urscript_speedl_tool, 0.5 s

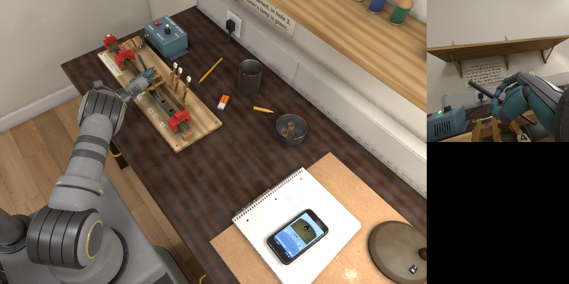R -217 779 803, 22 27 94, 86 -51 -5, 0, tips 16 30 90, 17 46 92, 5 38 52. Base. Camera 884, 0 83 56, 100 0 0

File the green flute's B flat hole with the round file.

speedl(in_tool([0.007, -0.001, 0.002, 0.00, 0.00, 0.00]), a=5)
rq_move(255)
set_thumb([0.000, 0.000, 0.000])
set_index([0.000, 0.000, 0.000])
set_middle([0.000, 0.000, 0.000])
set_base([0.000, 0.000, 0.000])
